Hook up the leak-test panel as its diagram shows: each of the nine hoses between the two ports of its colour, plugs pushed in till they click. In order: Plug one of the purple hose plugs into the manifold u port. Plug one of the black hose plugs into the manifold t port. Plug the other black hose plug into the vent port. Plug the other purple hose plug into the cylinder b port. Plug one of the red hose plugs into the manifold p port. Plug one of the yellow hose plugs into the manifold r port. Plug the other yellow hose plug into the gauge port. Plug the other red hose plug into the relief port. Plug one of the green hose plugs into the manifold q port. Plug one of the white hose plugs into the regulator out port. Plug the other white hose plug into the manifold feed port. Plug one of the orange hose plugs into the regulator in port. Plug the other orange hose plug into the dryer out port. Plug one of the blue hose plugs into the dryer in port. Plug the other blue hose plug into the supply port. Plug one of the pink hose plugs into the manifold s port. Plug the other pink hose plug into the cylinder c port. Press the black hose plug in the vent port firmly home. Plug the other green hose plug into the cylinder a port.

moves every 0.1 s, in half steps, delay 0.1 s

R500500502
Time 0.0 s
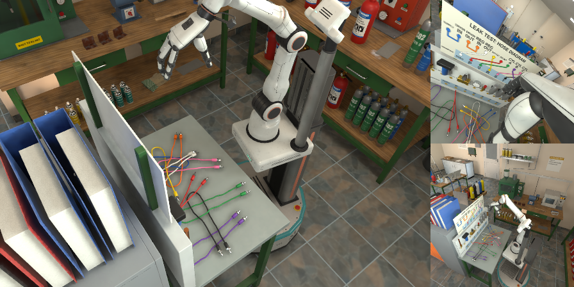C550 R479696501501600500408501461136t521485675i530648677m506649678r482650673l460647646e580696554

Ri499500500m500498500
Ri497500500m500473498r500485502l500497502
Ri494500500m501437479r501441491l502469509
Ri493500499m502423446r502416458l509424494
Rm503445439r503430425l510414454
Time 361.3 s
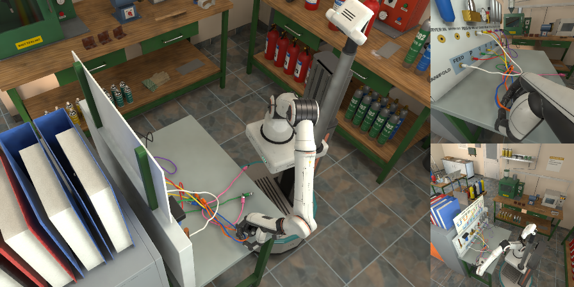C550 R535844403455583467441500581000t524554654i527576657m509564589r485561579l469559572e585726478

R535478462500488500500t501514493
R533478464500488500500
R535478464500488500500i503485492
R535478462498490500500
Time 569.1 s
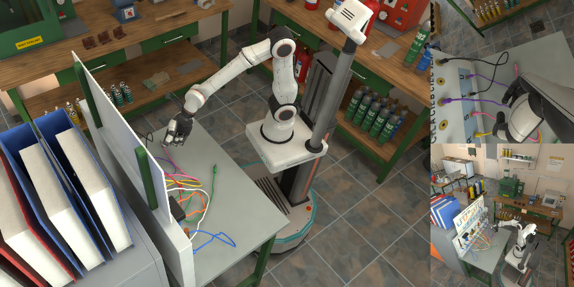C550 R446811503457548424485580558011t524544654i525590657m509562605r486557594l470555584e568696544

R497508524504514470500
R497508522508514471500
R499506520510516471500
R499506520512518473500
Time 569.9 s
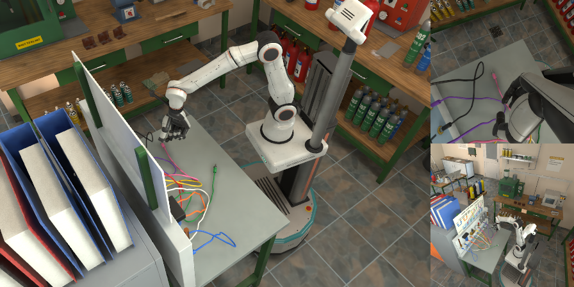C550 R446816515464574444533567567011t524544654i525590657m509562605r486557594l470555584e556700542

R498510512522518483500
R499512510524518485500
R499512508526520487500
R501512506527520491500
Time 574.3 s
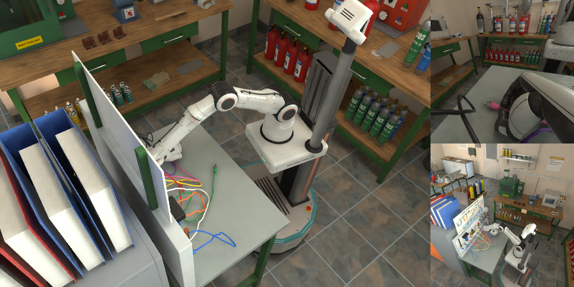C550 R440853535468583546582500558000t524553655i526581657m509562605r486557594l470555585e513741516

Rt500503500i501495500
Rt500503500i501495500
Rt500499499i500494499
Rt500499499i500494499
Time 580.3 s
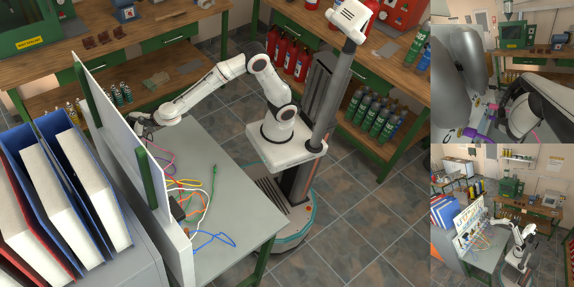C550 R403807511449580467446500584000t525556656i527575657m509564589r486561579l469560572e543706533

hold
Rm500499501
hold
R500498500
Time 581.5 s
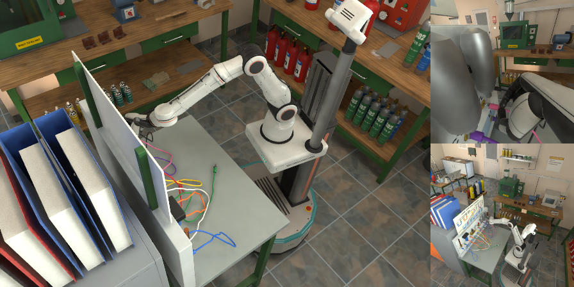C550 R400806509449580467446500584000t525555656i527576657m509564589r486561579l469560572e540708532

hold
hold
hold
R500496500500496502500t501509495i502491496
R498496500497494506500t501511494i502490495
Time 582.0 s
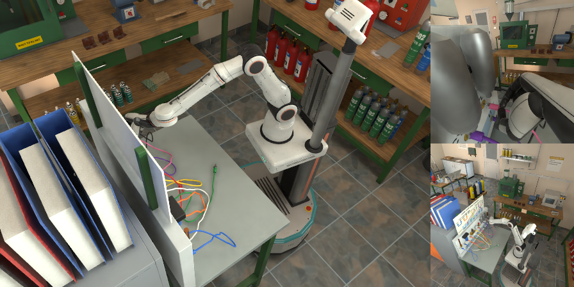C550 R400806509449580467446500584000t525555656i527576657m509564589r486561579l469560572e540708532

R496496499495494505500
R496498499495494505500i501490494
R498496498497494504500t501514493i502488493
Rt501516491i502486491
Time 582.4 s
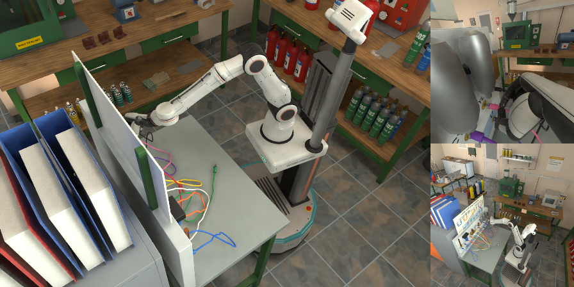C550 R399806509448577463442500582000t525555656i527575657m509564589r486561579l469560572e541707533

Rt501518490i502484490
R498500498t500520489i500482489
R498500498t500522487i499481488
Rt501522487i502479487
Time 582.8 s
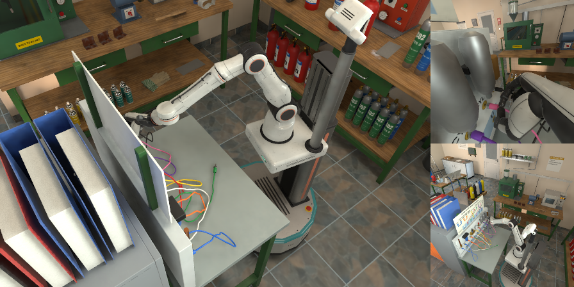C550 R399806509448577462441500581000t526556656i529575657m509564589r486561579l469560572e541707534

hold
hold
R500498500500500502500t503523486
R500500498497500504500
R501500496497500504500
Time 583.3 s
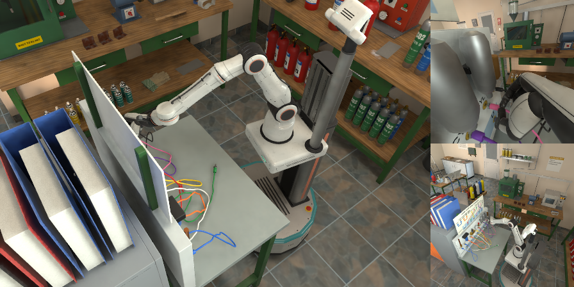C550 R399806508448576462441500581000t525556656i527575657m509564589r486561579l469560572e541707533

R500500498497500504500
R499498496
R495498495
R493496495
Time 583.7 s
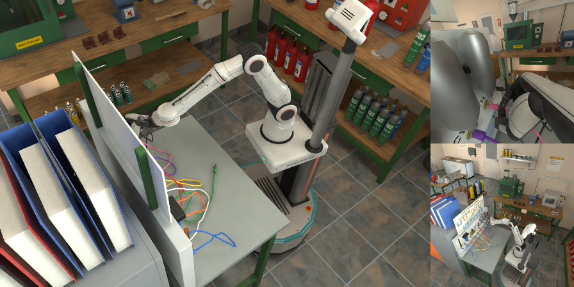C550 R398806508446575461441500581000t525556656i527575657m509564589r486561579l469560572e540708533

R491496493
R491498491
R489498491
R487498488
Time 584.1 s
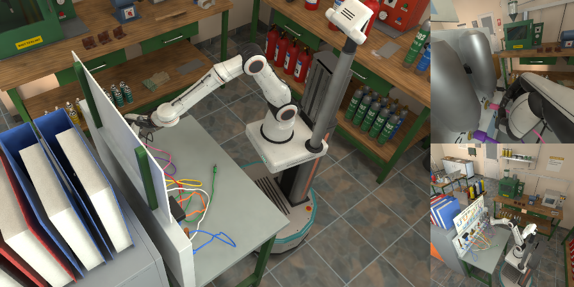C550 R398806507446574461441500581000t525556655i527575657m509564589r486561579l469560572e540708533

R486498486
R485498488
R487498488500500500500
R488498486
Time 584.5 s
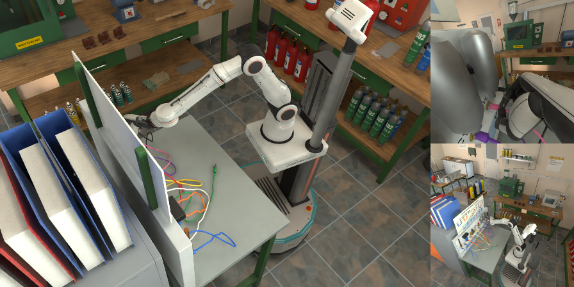C550 R397806507446574461441500581000t525556655i527575657m509564589r486561579l469560572e539709533

hold
R495498493
R500498498
R504500503
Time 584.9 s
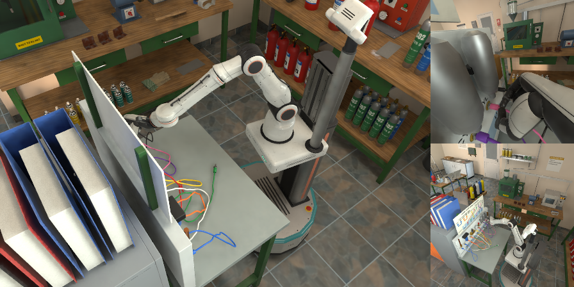C550 R397806507446574461442500581000t525556655i527575657m509564589r486561579l469560572e539709533

R508500503
R508500503
R506498503t502519489i503483489m500501499
hold
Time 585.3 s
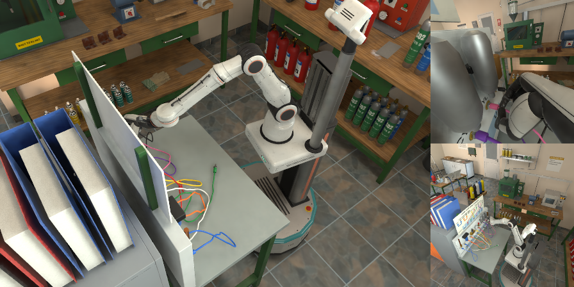C550 R397806507446574461441500581000t525556656i527575657m509564589r486561579l469560572e540708533

Rt502521488i503481488
Rt502523486i503479486
Rm500500501
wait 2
Rt502520488i503482488m500499501r500500501l500500501
Rt501507493i501495494m500498507r500499502l500500504
Rt499493498i498509499m500496512r500498507l501497509
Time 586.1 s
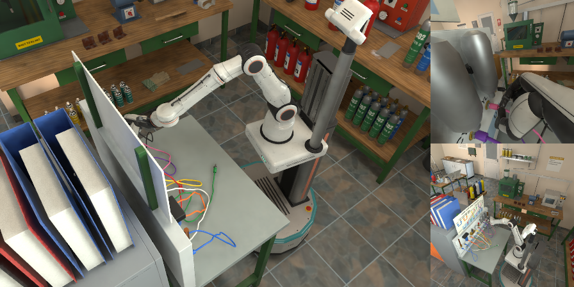C550 R397806507446574461441500581000t525556656i527575657m509564589r486561580l469560572e540708533

Rt499488500i497514500m499499510r500497508l501496510
Rt499486501i498515501l501498505
Rt500492501i499508501m500500503l500500502
Ri500502500m500500503r500500503l501500502
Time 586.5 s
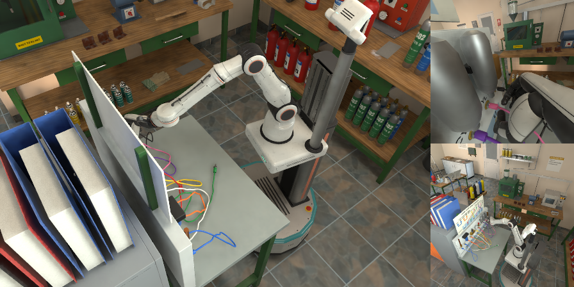C550 R398806507446574461441500581008t524545655i525588657m509562601r486558588l469556582e540708533

Rt500501500i500499500m500500503
R507490507m500501503r500500503
R520474515r500500503l500500501
R535460525
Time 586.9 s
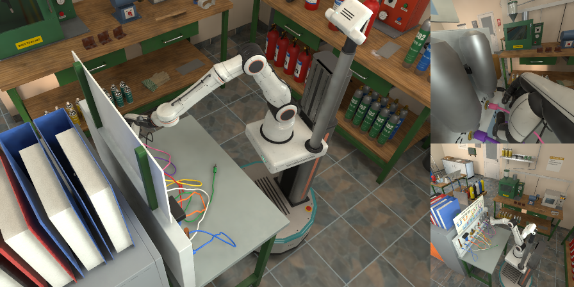C550 R398805508446574461441500581012t524543655i525591657m509562604r486558591l470556584e541707533

R548456533r500499502
R557458544
R563464555
R540476564
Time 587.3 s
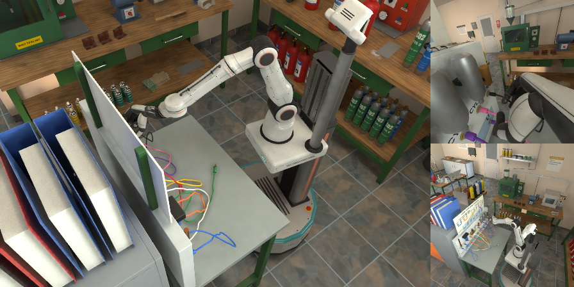C550 R407796515445574461442500581011t524544655i525590657m509562605r486557594l469556584e552701538

R491490569
R452504558
R435512536
R440514508
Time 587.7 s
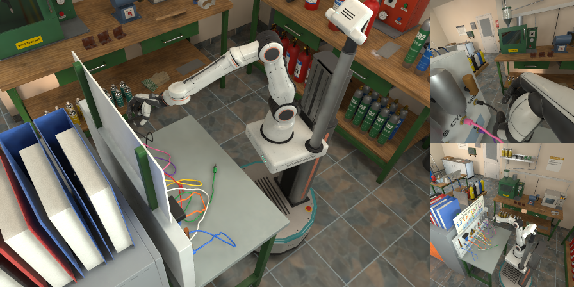C550 R407794528446574460441500581011t524544655i525590657m509562605r486557594l469556584e555700542

R451512492
R462510481
R469510476
R471510476
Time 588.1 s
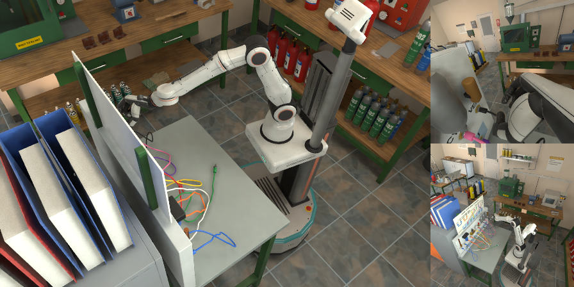C550 R396797528447575460441501581011t524544655i525590657m509562605r486557594l469556584e544705541

R473508478
R480504483
R491500493
hold
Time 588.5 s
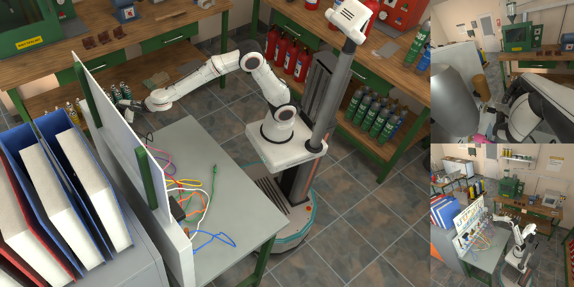C550 R390800523446575461441500581011t524544655i525590657m509562605r486557594l469556584e538708539

hold
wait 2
Rt500501499i500498499
Rt501507497i501492497m500500497r500501497l501500498
Rt500502499i500497499m500499500r500500499l501500500
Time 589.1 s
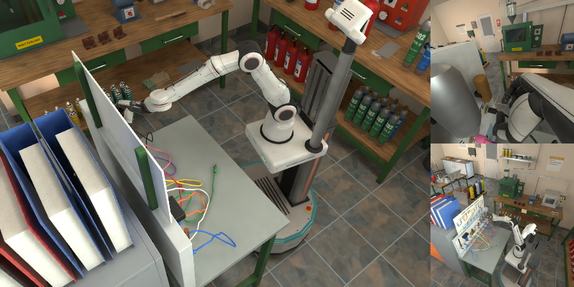C550 R389800523446574461441500581011t524544655i525590657m509562605r486557594l469556584e538708539

Rt500508497i501493497m500500497r500500497l501500498
R500504500t499498502i499502502m500500502r500500502l500500501
R498512500
R494518497
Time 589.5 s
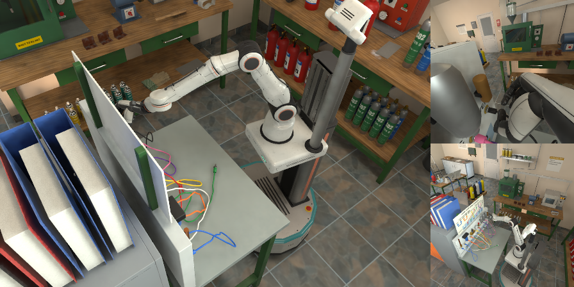C550 R389800523446574461441500581001t525550653i526584655m509562603r486557592l470556583e537709539

R492520497i500501500
R492518497
R494518497
R496514497
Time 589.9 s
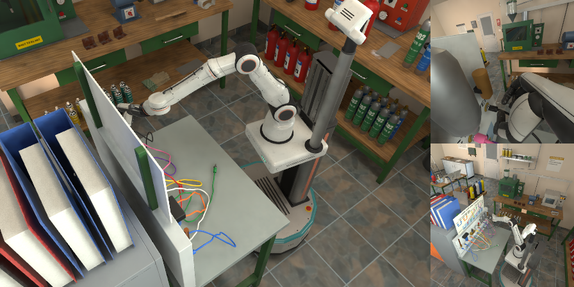C550 R387805522446575461441500581007t524546655i525587657m509562605r486557594l470556584e534711538

hold
hold
hold
hold
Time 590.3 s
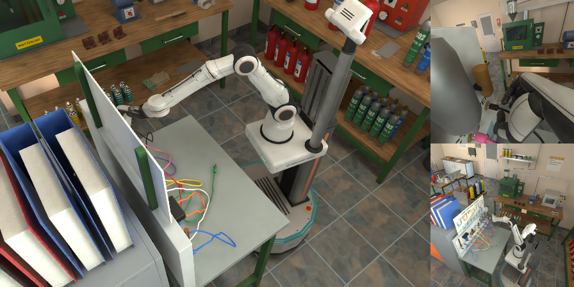C550 R386807522446574461441500581007t524546655i525587657m509562605r486557594l470556584e533712538

hold
Rt500506499i500495500
hold
Rt500505500i500495500
Rt501503500i501495500
R502498502i501495500
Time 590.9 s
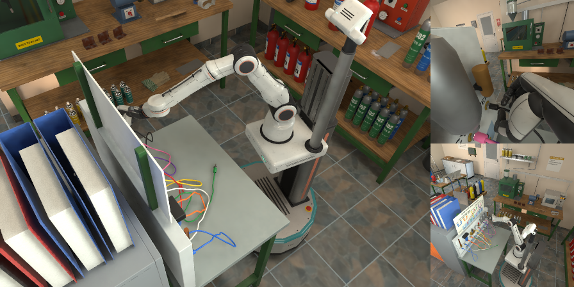C550 R386807522446574461441500581000t524551655i525583657m509562605r486557594l470556584e533712538

Rt501503500i501495500
Rt500504500i500495500
Rt500504500i500495500
Rt500500499i500494499
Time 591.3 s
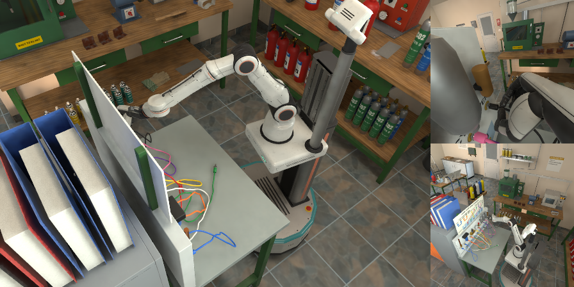C550 R387807522446574461441500581000t524553656i526577657m509562605r486557594l470556584e533712538

hold
Rt501504498i501497498r500500499
Rt501508497i501496497m500500497r500500497l501500498
Rt501511496i502493496m500499495r500500496l501500496
Rr500500496
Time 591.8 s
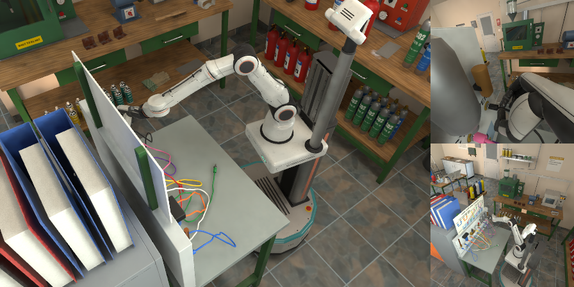C550 R386807522446574461441500581000t525552655i527575657m509562605r486557593l470556584e533712538

R500498498m500500495r500500496l501501496
R499500496m500500495r500500496l501501496
R497500494r500500496
R495498491m500500496r500501496l500501497
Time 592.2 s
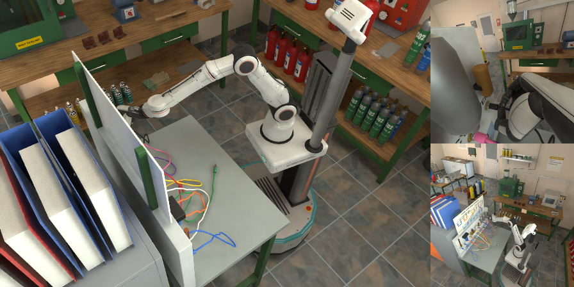C550 R386807522446574461442500581000t525553655i527575657m509561598r486557588l470557579e533712537

R495498489m500500496r499501496l500501497
R494496487m500500496r499501496l500501497
R492496485m500501496r499501497l500501497
R490496481r500502498l500501498
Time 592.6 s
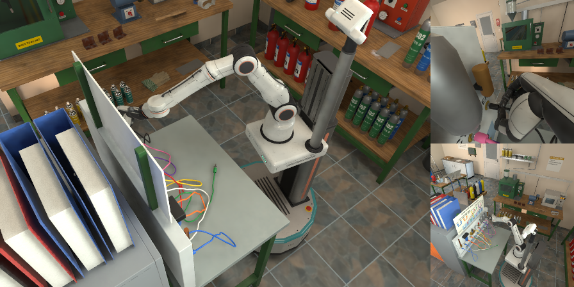C550 R386807521446574461442500581000t525554654i527575656m509561593r486558583l470558575e532712537

R488496480m500502498r500502498
Rm500502499
R490496485r499502499
R495498491
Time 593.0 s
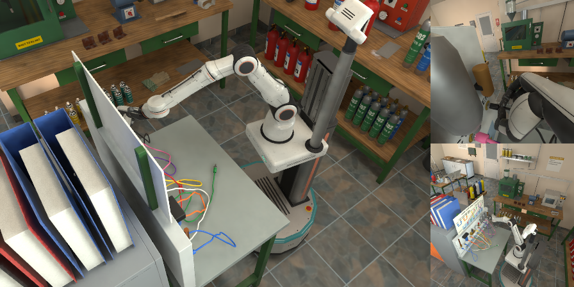C550 R386807521446574461442501582000t525554654i527575656m509563589r486560580l469559573e532712537

R497498496
R498500498r500501499
R498500498
hold
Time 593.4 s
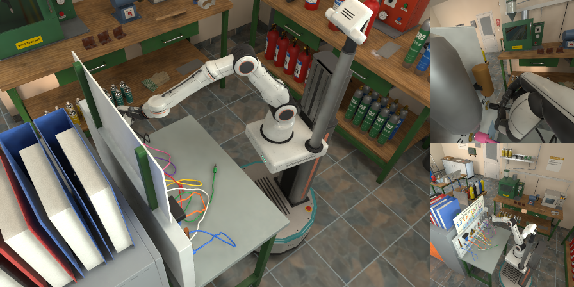C550 R386807521446574461442500581000t525554654i527575656m509564589r485561580l469559573e533712537

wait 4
Rt500506497i500495497m500500501r500500501
Rt500500499i499502499m500498507r500498506l501498503
Rt499492500i498511500m500497511r500496512l501499506
R500498498t500490501i498514501m500499508r500498507l501498507
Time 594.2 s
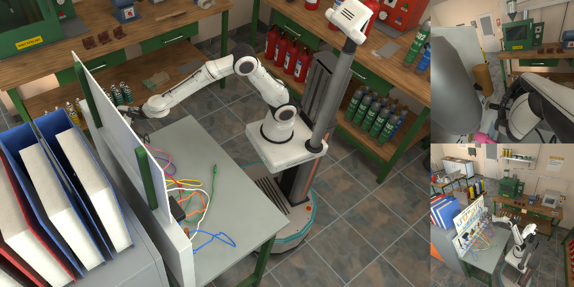C550 R386807521446574461442500581000t525553654i527576656m509563591r486560581l469559573e533712537

Rt500490501i498512501m500500504
Rt500495500i499505500m500500503r500500503l500499502
Rt500499500m499500503r500498504l500500502
Rm499500503r500499504l500500502
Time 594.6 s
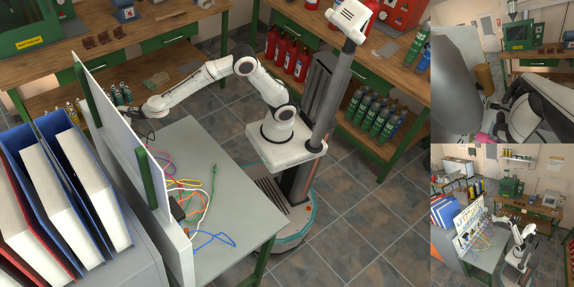C550 R386807521446574461441500581012t524543654i524590657m509562600r486558589l470557580e532712537

R509490505m500500503r500500502l500500502
R520474515m500500503l500500502
R537458527i500499500
R552454537l501499502
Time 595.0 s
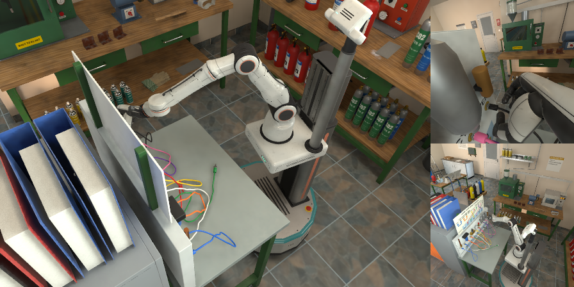C550 R388805522446574461442500581011t524543655i525591657m509561604r486557594l469556583e535710538

R565460543502500500500m500501501
R577468546506498499500
R585474541512494498500
R583484525519486494500
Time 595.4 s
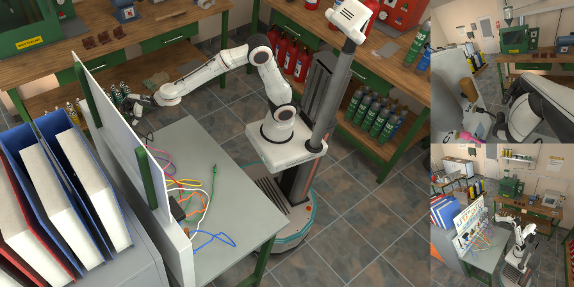C550 R401796532445575462441498581012t524543655i525590657m509562605r486557594l470556584e549702542

R578494508523480493500
R565500498525476495500
R555502493527474495500
R552504491527474495500
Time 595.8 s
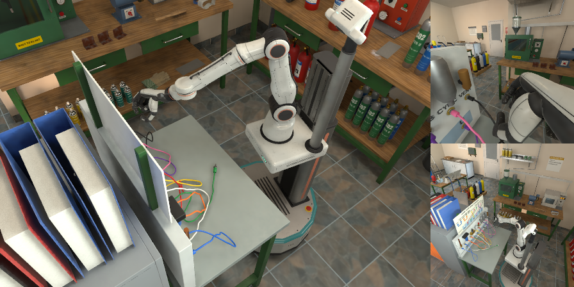C550 R418793535452582468431487571012t524543655i525590657m509562605r486557594l470555585e564697544

R550504488525476495500
R550502490525476495500
R550502490525474497500
R550502490525474497500
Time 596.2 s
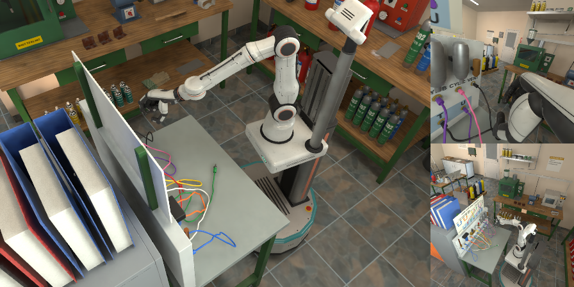C550 R429794533459588477419476554012t524543655i525590657m509562605r486557594l470555585e573696545

R554504489521472497500
R560504488515470496500
R570504487507466495500
R583504485499460494500
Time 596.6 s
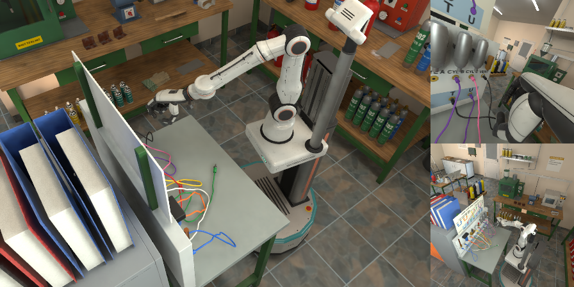C550 R441795531465592484410471531012t524543655i525590657m509562605r486557594l470555585e584695546

R585510483497460492500
R573514481501462492500
R557516483505464493500
R542512485509466495500
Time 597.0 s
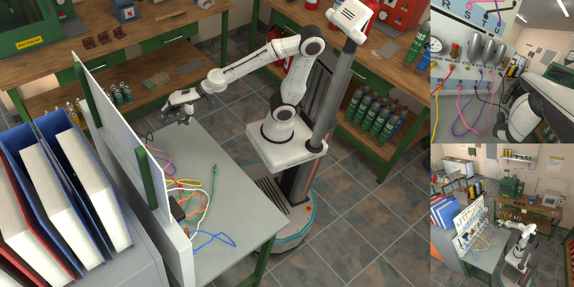C550 R459796527474594477403474503012t524543655i525590657m509562605r486557594l470555585e598696546

R537512483511466495500
R532510484511466495500
R530510484513466496500
R528510484513468496500
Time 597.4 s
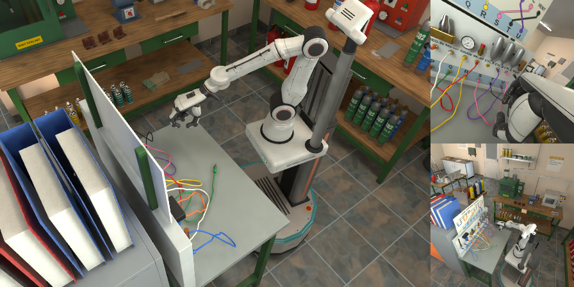C550 R468799523482596479406477476012t524543655i525590657m509562605r486557594l470555585e601696545

R527510481511466495500
R525512481510466497500
R525512481510466497500
R525510481511466495500
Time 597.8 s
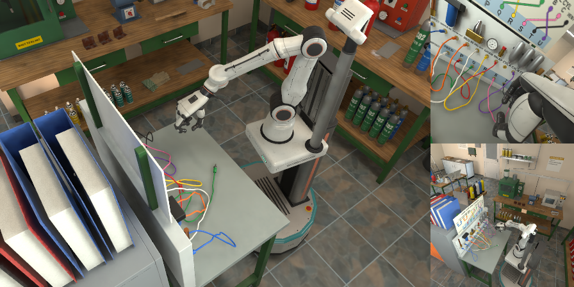C550 R475801519488598485415482450012t524543655i525590657m509562605r486557594l470555585e599696545

R525512481509466495500
R523512481509466495500
R521512481509466495500
R521512481509466495500
